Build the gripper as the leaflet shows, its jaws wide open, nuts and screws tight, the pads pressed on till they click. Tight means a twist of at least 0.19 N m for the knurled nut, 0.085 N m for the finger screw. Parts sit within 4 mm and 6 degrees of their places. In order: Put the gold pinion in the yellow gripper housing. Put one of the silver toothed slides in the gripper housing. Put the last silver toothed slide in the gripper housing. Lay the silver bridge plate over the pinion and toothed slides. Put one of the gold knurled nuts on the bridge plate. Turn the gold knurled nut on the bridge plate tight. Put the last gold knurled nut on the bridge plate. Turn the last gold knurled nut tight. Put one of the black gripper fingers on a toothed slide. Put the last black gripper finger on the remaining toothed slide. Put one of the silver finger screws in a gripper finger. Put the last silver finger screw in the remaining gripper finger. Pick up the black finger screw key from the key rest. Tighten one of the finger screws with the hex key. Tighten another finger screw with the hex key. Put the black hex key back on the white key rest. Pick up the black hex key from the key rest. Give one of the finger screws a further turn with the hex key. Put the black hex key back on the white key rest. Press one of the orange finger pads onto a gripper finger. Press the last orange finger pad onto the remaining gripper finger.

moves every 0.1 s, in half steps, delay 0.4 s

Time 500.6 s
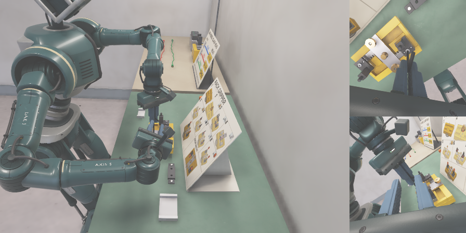C532 R489621426507505600593537492024e412609359 L483636456500600500438500422004e475574530

L500500500498394498500
L500500500498394498500
L500500500498400500500
L500504500500438500500
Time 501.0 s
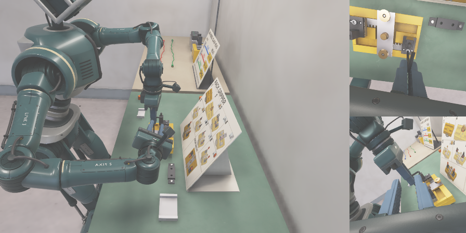C532 R489621426507505600593537492024e412609359 L483636456500600500504500400004e474572530

L500508500
L500510500500498500500
L502510500
hold
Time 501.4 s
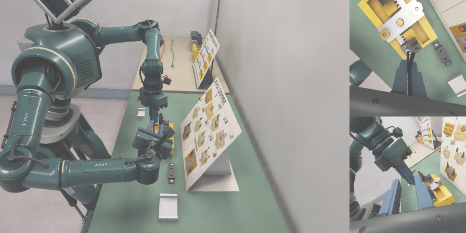C532 R489621426507505600593537492024e412609359 L483636456500600500571500430004e474570530

L500502500
hold
hold
L500502500500544500500
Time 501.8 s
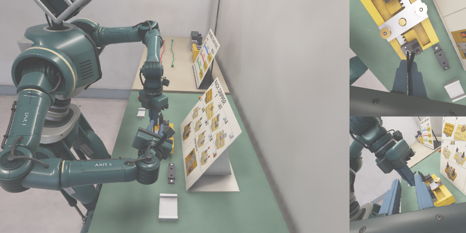C532 R489621426507505600593537492024e412609359 L483638456500600500573500432004e474571529

L500502500500590500500
L500502500502606502500
L500502500502608502500
L500502500502608502500
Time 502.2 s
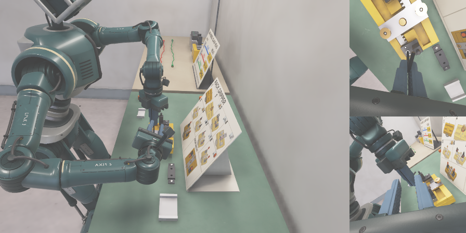C532 R489621426507505600593537492024e412609359 L483638456500600500570500429004e474571529

L500502500502608502500
L500502500502610502500
L500502500502610502500
L500502500502608502500
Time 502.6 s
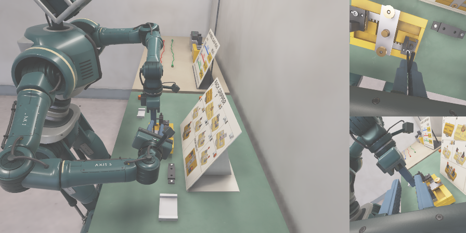C532 R489621426507505600593537492024e412609359 L483638456500600500498500400004e474573530

L500502500500608502500
L500502500500608502500
L498502498502608502500
L498502498502608502500
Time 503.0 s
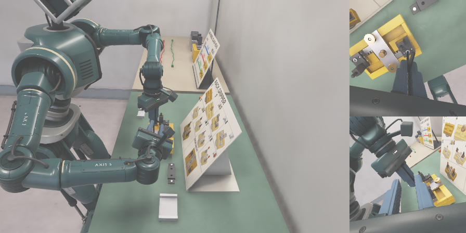C532 R489621426507505600593537492024e412609359 L483638456500600500425500433004e475575530

L500502500502608502500
L500502500500608502500
L500502500502606502500
L500502498502606502500
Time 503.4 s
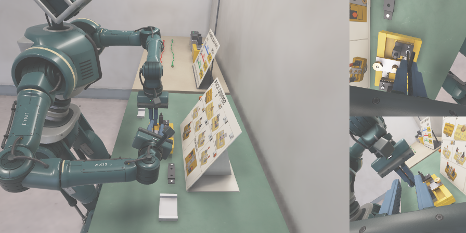C532 R489621426507505600593537492024e412609359 L483638456500600500400500509004e475577530

L500502500502608502500
L500502500502608502500
L500502500502604502500
L500502500502582502500
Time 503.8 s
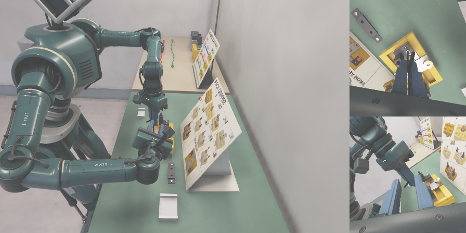C532 R489621426507505600593537492024e412609359 L483638456500600500438500579004e475578530

L500502500500558502500
L500502500500548500500
L498502500500546500500
L498502498502546500500
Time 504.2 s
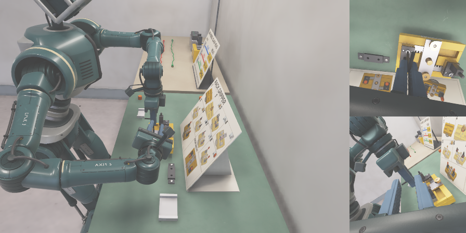C532 R489621426507505600593537492024e412609359 L483638456500600500518500598004e475579530

L500502498502546502500
L500502500500546502500
L498502500500544500500
L498502498500528500500
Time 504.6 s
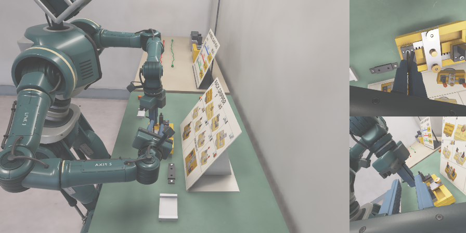C532 R489621426507505600593537492024e412609359 L483638456500600500551500586004e475580531

hold
hold
L498502498500488500500
L498502498500476500500
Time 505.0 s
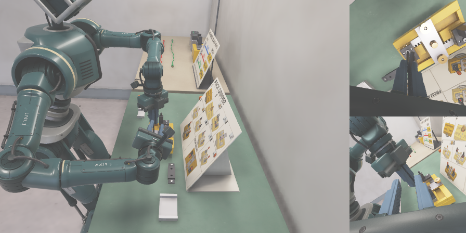C532 R489621426507505600593537492024e412609359 L483638457500600500572500569004e475580531

L500498500498482500500
L500494500498492500500
L500490500
L500486500
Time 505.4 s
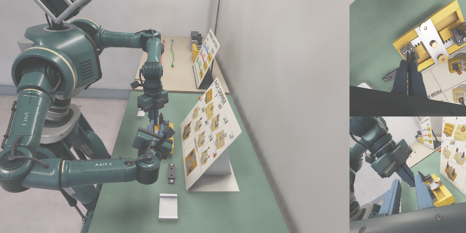C532 R489621426507505600593537492024e412609359 L483638456500600501568499574004e475580530

L502478506498494504500
L506468514494488508500
L514454526488482510500
L520446536484476514500
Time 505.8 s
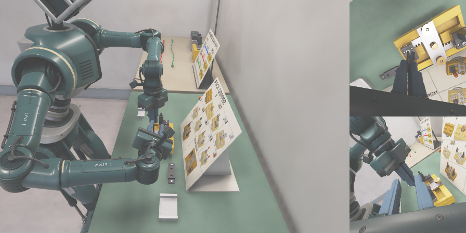C532 R489621426507505600593537492024e412609359 L483637456500600500565500576004e475580531

L526446548484474518500
R502500504 L530452554486474520500
R506500520 L532460558486474520500
R510500540 L533466562488474520500
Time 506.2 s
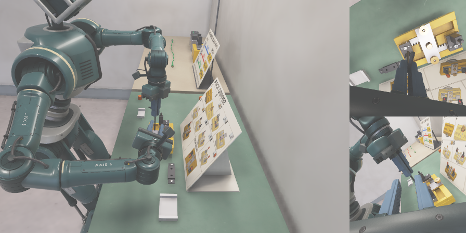C532 R489621426507505600593537492024e412609359 L485628461495600493556509582004e476578536

R515498566 L535472566488474522500
R521500586 L535478566488474522500
R523500596 L535484568490476524500
R523498598 L535486568490476524500
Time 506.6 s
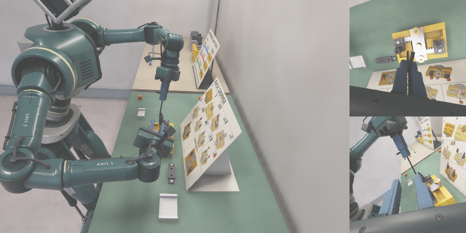C532 R490621431507505600593537492024e414611360 L492617475482596478534527590004e476578556

R523498600 L535492568490476524500
R523500600498500500500 L533498564492478522500
R523500600 L528504550494484518500
R523500598 L518508534496490514500
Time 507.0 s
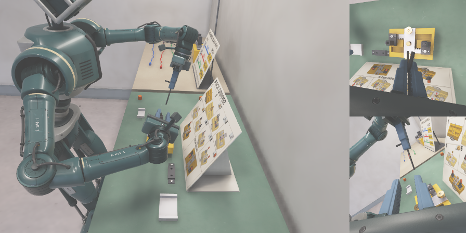C532 R495621451507505600593537492024e423620367 L501613490471589465510540591004e474581568

R523500596e556512548 L508506518498494508500
R521500592 L502502506500498502500
R515500574
R510502552
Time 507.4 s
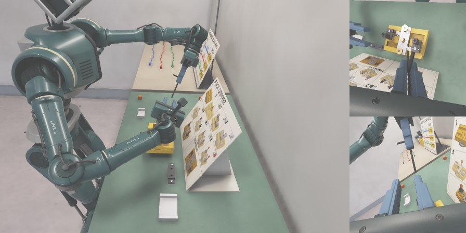C532 R500621471506505600593537492024e433626374 L506613501464582456494545589004e472584573

R506502526
hold
hold
hold
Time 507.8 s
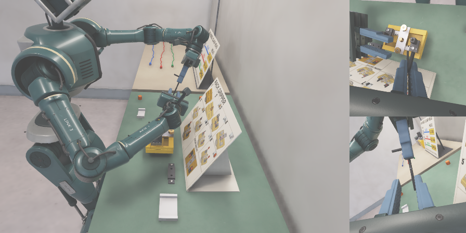C532 R504621489506505600593536492024e444628385 L507614502463581456491545589004e472585574

R506502512
R512506526498500500500
R510506534
R504504532
R502500518
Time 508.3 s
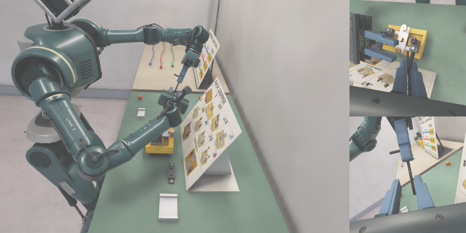C532 R505621492507505600593537492024e446629388 L507614502463582456491545589004e472585574

R500500506
hold
R500500500500500500476
hold
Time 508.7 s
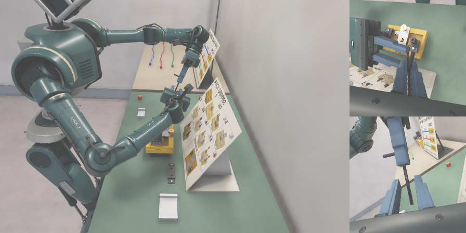C532 R506622498507506600593536492024e450629392 L507614502463582456491545589004e472585574

hold
hold
hold
hold
hold
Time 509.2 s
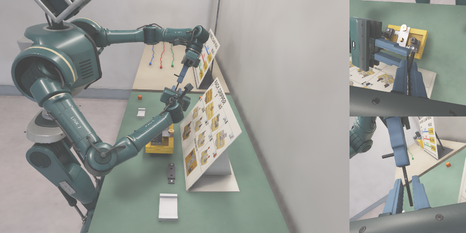C532 R506622498507506600593536492012e450629392 L507614502463582456491545589004e472585574

hold
L500500500500500500522
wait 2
R498500500
hold
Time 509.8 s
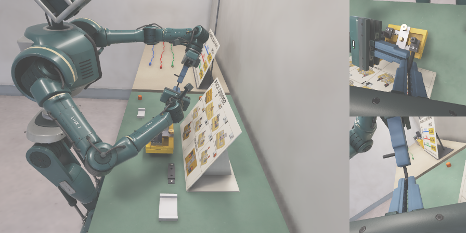C532 R506622498506506600593536492004e450629392 L507614502463582456491545589004e472585574

hold
L504490504
L512472514
L512466522504496502500
